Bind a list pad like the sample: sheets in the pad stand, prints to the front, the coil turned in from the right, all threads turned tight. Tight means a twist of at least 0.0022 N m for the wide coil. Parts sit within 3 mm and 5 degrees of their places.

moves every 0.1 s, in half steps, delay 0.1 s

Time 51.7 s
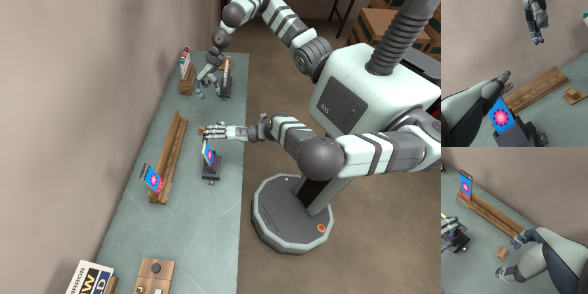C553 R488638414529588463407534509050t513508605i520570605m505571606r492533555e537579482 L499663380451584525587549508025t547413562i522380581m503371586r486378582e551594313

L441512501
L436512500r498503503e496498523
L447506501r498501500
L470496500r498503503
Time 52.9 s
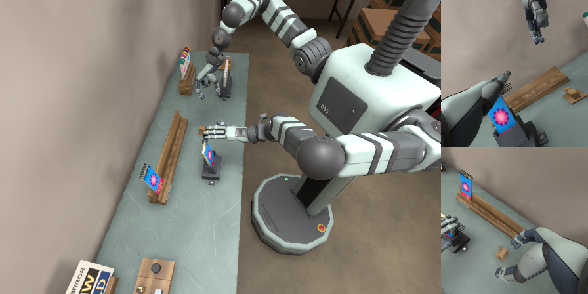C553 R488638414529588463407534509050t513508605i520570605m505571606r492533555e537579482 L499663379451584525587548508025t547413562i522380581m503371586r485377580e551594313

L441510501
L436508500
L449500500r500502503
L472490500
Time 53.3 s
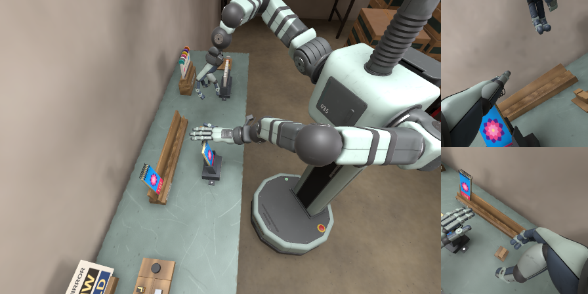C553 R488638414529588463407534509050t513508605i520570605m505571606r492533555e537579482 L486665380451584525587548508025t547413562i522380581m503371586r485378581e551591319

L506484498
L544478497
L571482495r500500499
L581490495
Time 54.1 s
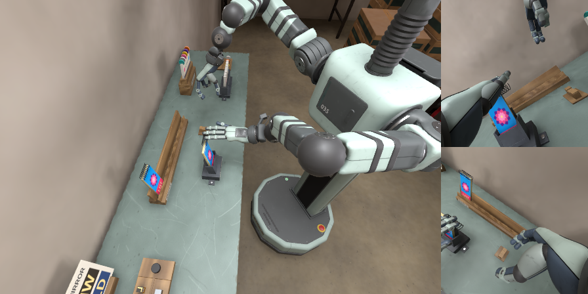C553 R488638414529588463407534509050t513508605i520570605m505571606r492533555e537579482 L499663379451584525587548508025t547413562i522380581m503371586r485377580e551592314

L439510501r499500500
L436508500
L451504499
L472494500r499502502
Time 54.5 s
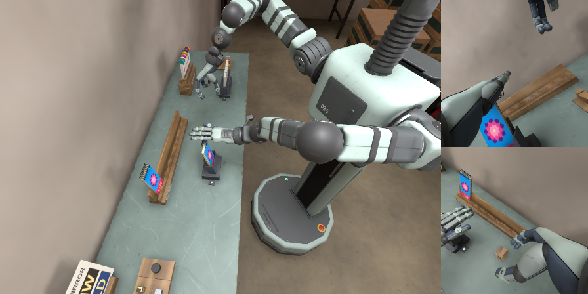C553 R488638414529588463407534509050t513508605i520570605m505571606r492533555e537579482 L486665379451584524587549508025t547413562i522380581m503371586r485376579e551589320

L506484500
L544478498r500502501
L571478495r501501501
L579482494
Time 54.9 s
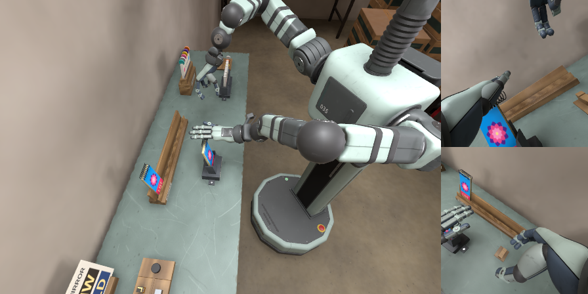C553 R488638414529588463407535509050t513508605i520570605m505571606r492533555e537579482 L493661379451584525587548508025t547413562i522380581m503371586r485378581e552588316

L563488496
L529492498
L508498499
hold
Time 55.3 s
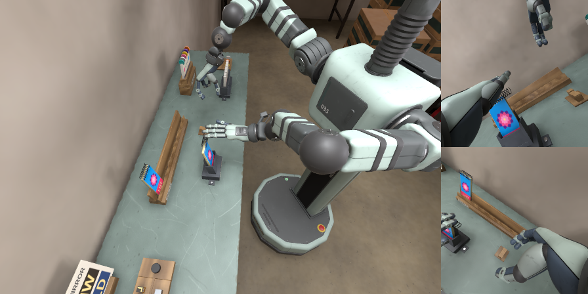C553 R488638414529588463407534509050t513508605i520570605m505571606r492533555e537579482 L501660378451584525587548508025t547413562i522380581m503371586r485379582e552590313

hold
hold
L502512499
L493526498
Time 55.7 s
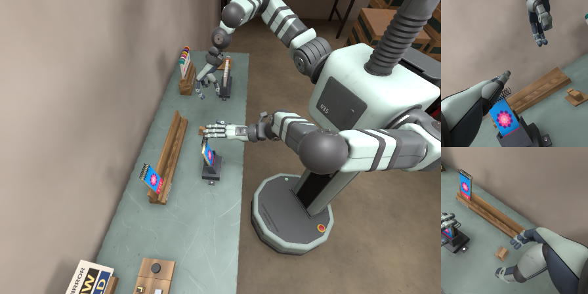C553 R488638414529588463407534509050t513508605i520570605m505571606r492533555e537579482 L501661378452584525587548508025t547413562i522380581m503371586r485379582e552590314

L470524500
L447516501e498492522
L436510500r499502502
L440506499r499502503
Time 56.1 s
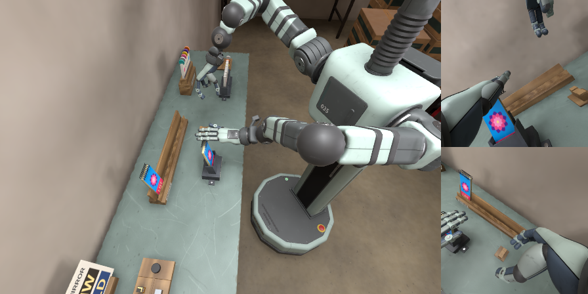C553 R488638414529588463407534509050t513508605i520570605m505571606r492533555e537579482 L490665379451584525587548508025t547413562i522380581m503371586r486377580e551589319

L460496500
L487488500r499502503
L527482498r499501501
L560480495
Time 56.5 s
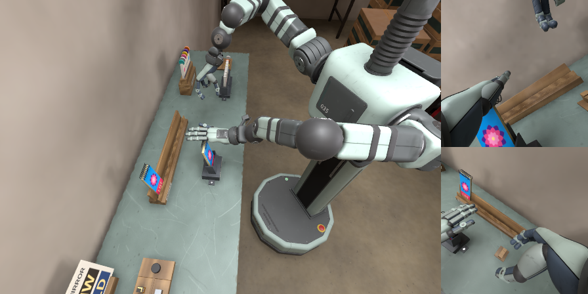C553 R488638414529588463407535509050t513508605i520570605m505571606r492533555e537579482 L487663379452584525587548508025t547413562i522380581m503371586r485379583e551588319

L579484494r500500499
L575494496
L544506497
L508514499
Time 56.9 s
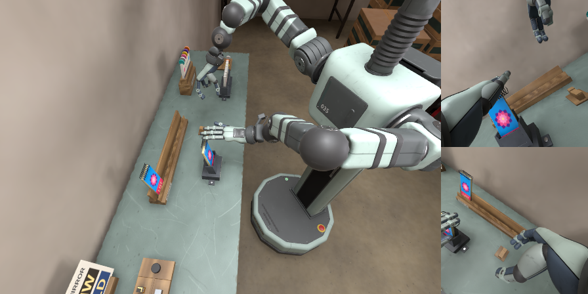C553 R489638414529588463407534509050t513508605i520570605m505571606r492533555e537579482 L500662378451584525587548508025t547413562i522380581m503371586r485379582e552590314

L473516502r500499500
L445514501
L436510500
L441506501r500504505
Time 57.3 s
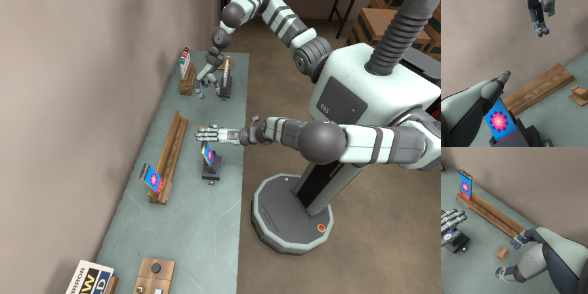C553 R488638414529588463407534509050t513508605i520570605m505571606r492533555e537579482 L490665378451583524587549508025t547413562i522380581m503371586r485375578e551588319

L460500500
L485490501r499504504
L525482499
L560480495
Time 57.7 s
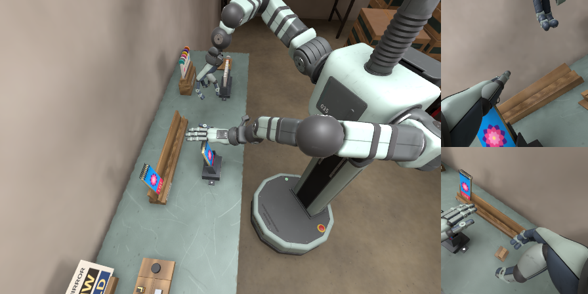C553 R488638414529588463407535509050t513508605i520570605m505571606r492533555e537579482 L487663378452584525587548508025t547413562i522380581m503371586r485380583e551587320

L579484494r500499499
L577492495
L544506497
L506516500
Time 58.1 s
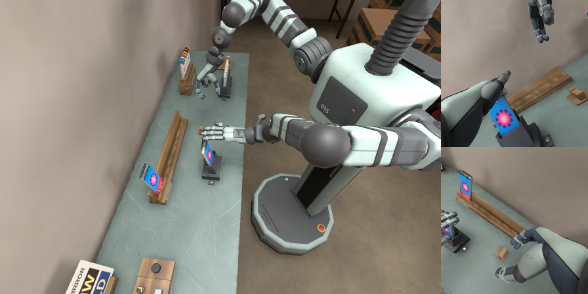C553 R489638414529588463407534509050t513508605i520570605m505571606r492533555e537579482 L500661377451584525587548508025t547413562i522380581m503371586r485379582e552587315

L471516502
L448514502r500501501
L436510500
L441506501r500502503e497510510
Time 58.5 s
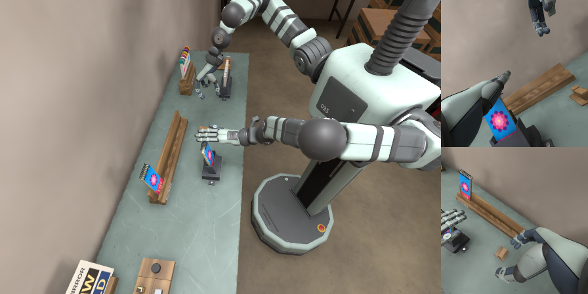C553 R488638414529588463407534509050t513508605i520570605m505571606r492533555e537579482 L492665378451584524587549508025t547413562i522380581m503371586r485377580e551587319

L460496500r500502503e497518493
L487488499r500503503e499512485
L526482497
L560478495r499501500
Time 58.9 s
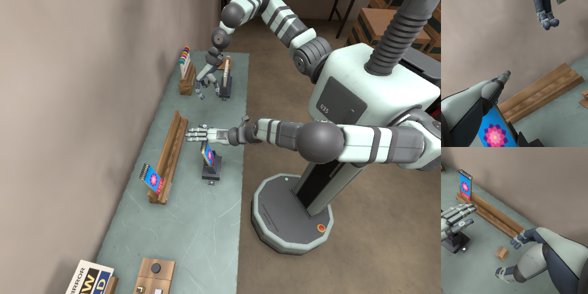C553 R488638414529588463407535509050t513508605i520570605m505571606r492533555e537579482 L487663377452584525587548508025t547413562i522380581m503371586r486380583e551588317

L577484495r500499499
L575494496
L546506498r500499499
L508516499
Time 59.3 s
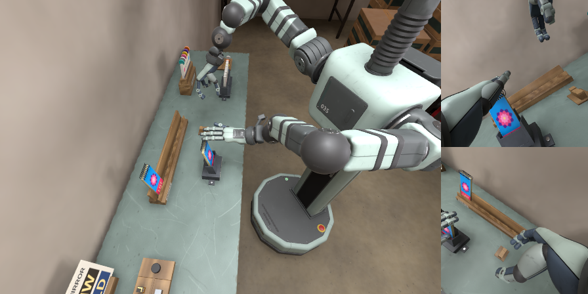C553 R489638414529588463407534509050t513508605i520570605m505571606r492533555e537579482 L501662377451584525587548508025t547413562i522380581m503371586r485379582e552590312

L470516500
L445512501
L437510502r499501502
L441506501r499501502
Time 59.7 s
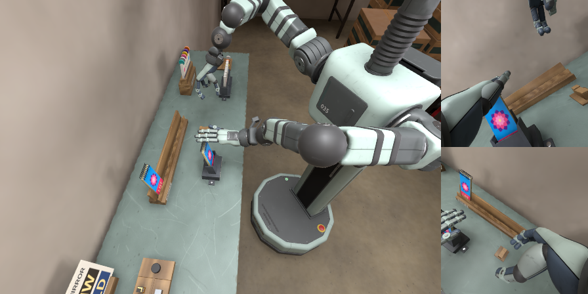C553 R488638414529588463407534509050t513508605i520570605m505571606r492533555e537579482 L492665377451584525587548508025t547413562i522380581m503371586r486377580e551589316

L461496499
L487488499
L525482497r500503503
L561480497r500501501
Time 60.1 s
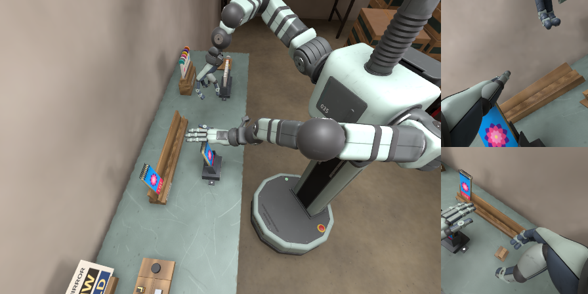C553 R488638414529588463407535509050t513508605i520570605m505571606r492533555e537579482 L487663377452584525587548508025t547413562i522380581m503371586r485378582e551587318

L577484495
L575494496r500499499
L545506496
L508516499
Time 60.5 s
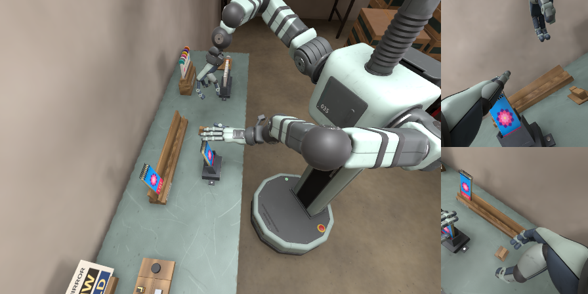C553 R489638414529588463407534509050t513508605i520570605m505571606r492533555e537579482 L500662376451584525587548508025t547413562i522380581m503371586r485378582e552588314

L472516504
L449514506r500501501
L446510505r500503503
L456508503
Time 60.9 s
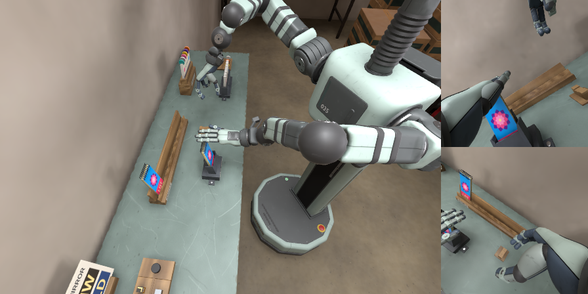C553 R488638414529588463407534509050t513508605i520570605m505571606r492533555e537579482 L491665377451584524587549508025t547413562i522380581m503371586r486376580e551588319

L475504501r499503504
Lr499502503
L499504498r499502503
Lr499503503
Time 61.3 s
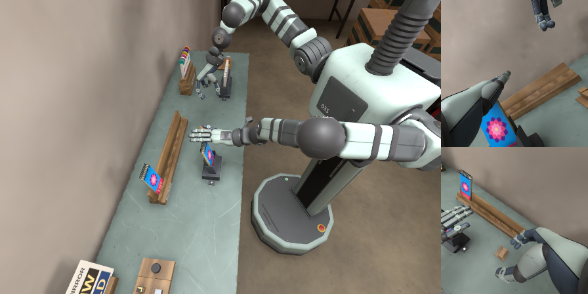C553 R489638414529588463407534509050t513508605i520570605m505571606r492533555e537579482 L488665377450583524587549508025t547413562i522380581m503371586r485377581e551588320

hold
hold
L492500501
L483492500r499502502
L483478500r500502502
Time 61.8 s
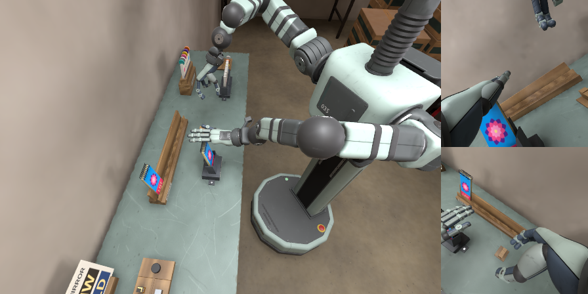C553 R488638414529588463407534509050t513508605i520570605m505571606r492533555e537579482 L486665378451584524587549508025t547413562i522380581m503371586r485379583e551588320

L490464497r500500501
L508452486r500498499e511474472
L525448469r500498498
L538452447
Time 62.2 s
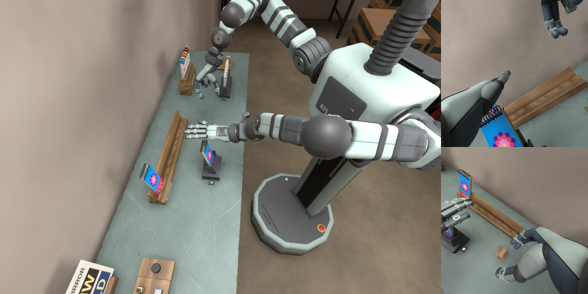C553 R488638414529588463407535509050t513508605i520570605m505571606r492533555e537579482 L485657376451584525587548508025t547413562i522380581m503371586r485379583e552584318

L548462435
L556478426r501501500
L557490423r500498497
L551496432e537478444
